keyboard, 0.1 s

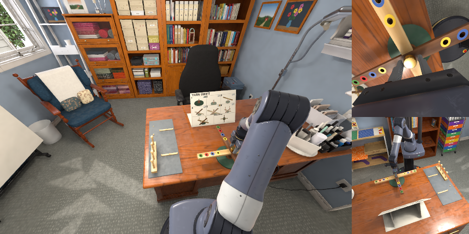R 378 670 433, 0 100 0, 0 0 -100, 41. Base. Camera 1544, 0 67 74, 100 0 0

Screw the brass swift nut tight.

-
